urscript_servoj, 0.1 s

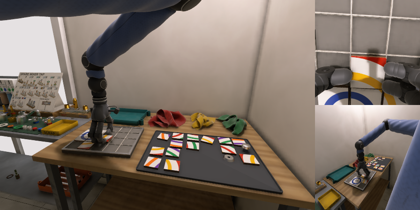R joints 106 19 -116 119 -65 3 -19, 604 -1 31, 0 0 -100, -90 -44 0, 46, tips 0 -35 159, 15 34 160, -15 34 160. Torso joints 634. Base. Camera 225 -571 390, 79 54 -29, 56 -83 -1
servoj([1.8459, 0.3354, -2.0281, 2.0852, -1.1299, 0.0456, -0.3240])
rq_move(178)
set_thumb([0.000, -0.035, 0.159])
set_index([0.015, 0.034, 0.160])
set_middle([-0.015, 0.034, 0.160])
set_torso([0.634])
set_base([0.000, 0.000, 0.0000])

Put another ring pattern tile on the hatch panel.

servoj([1.8412, 0.3348, -2.0300, 2.0838, -1.1281, 0.0389, -0.3251])
rq_move(203)
set_thumb([0.000, -0.031, 0.157])
set_index([0.015, 0.031, 0.159])
set_middle([-0.015, 0.031, 0.159])
